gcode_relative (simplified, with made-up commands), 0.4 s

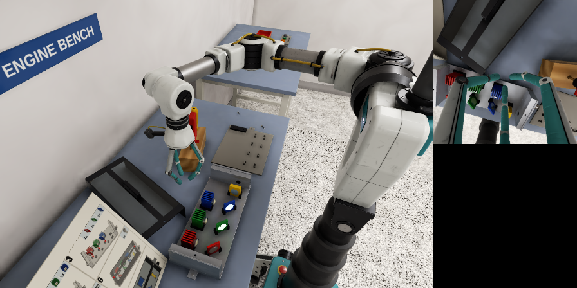R 475 87 106, -3 2 -100, -10 -100 -2, 25, tips 0 -20 200, 16 9 199, -17 9 199. Base. Camera 148 557 741, 32 -68 -66, -90 -43 2

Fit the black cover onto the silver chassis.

G91 G1 X80.0 Y47.9 Z7.9 A-0.7 B-0.4 C-7.1 S25.7
